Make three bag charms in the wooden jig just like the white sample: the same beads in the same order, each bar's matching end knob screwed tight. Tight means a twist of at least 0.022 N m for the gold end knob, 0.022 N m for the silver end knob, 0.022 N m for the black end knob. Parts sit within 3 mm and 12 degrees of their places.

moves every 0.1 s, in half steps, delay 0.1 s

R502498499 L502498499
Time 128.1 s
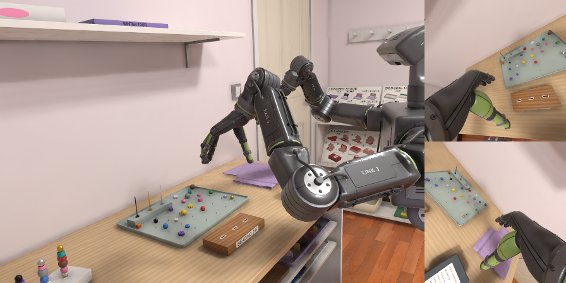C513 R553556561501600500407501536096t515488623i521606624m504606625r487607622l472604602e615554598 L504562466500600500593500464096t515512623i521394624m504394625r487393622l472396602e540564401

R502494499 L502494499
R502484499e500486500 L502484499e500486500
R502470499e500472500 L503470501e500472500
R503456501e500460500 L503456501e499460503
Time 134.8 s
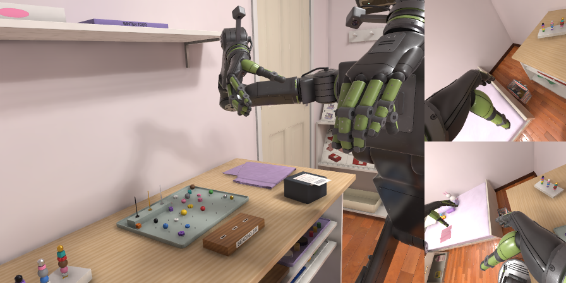C513 R528514440570535438430548447096t515488623i521606624m504606625r487607622l472604602e516529547 L549527364500600500586500552096t515512623i521394624m504394625r487393622l472396602e622529352

R491418496460522393500e515520531
R469414508461524387500e518518536
R444418519463524382500e520516539
R419428530464524376500e520518535
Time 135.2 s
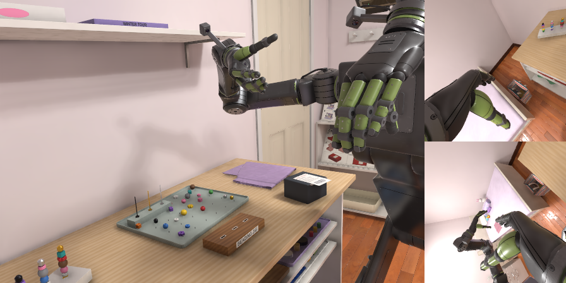C513 R523493439555461426472574439096t515488623i521606624m504606625r487607622l472604602e520533555 L549527364500600500586500552096t515512623i521394624m504394625r487393622l472396602e622529352

R397444539464522373500e521514536
R380464550463522374500
R368488558463524374500
R365514567459524377500
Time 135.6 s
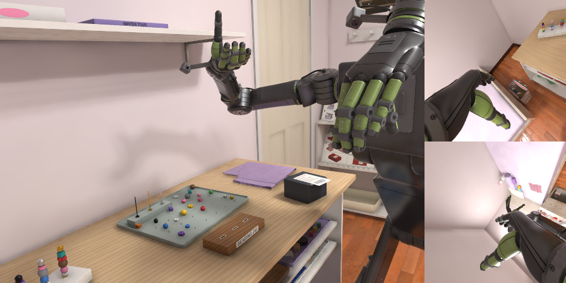C513 R497482448483423439525556421096t515488623i521606624m504606625r487607622l472604602e525535562 L549527364500600500586500552096t515512623i521394624m504394625r487393622l472396602e622529352

R368540575459524379500
R376564581457526385500
R389582587457530392500
R407596588459532398500
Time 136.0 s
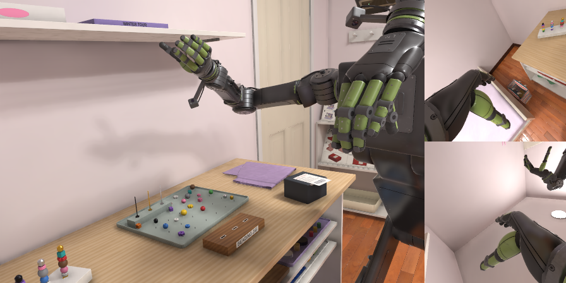C513 R465494465415457469535499406096t515488623i521606624m504606625r487607622l472604602e529536569 L549527364500600500586500552096t515512623i521394624m504394625r487393622l472396602e622529352

R425602588459534405500e518494521
R444606588460538412500e518492521
R463606583464538421500e517494520
R480604577468538431500e514492517
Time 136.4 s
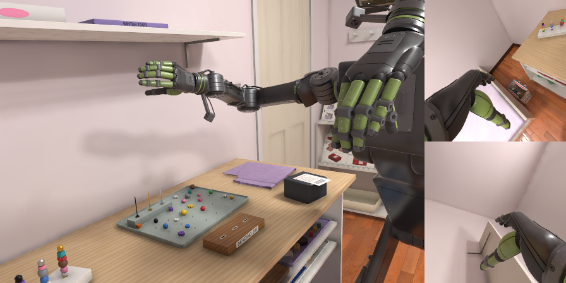C513 R449519485402518498495460408096t515488623i521606624m504606625r487607622l472604602e534534574 L549527365500600500586500552096t515512623i521394624m504394625r487393622l472396602e622529352

R493594571470538438500
R503582564473536446500
R509568556478532455500
R513560546484528463500
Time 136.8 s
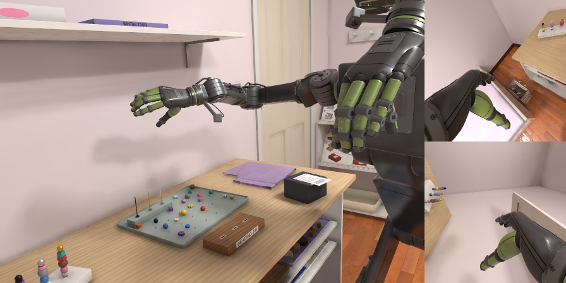C513 R448541501421560514452454425096t515488623i521606624m504606625r487607622l472604602e537533578 L549527365500600500586500552096t515512623i521394624m504394625r487393622l472396602e622529352

R514546536488524470500
R513534527492518477500
R512522519495514484500
R509510511497508492500
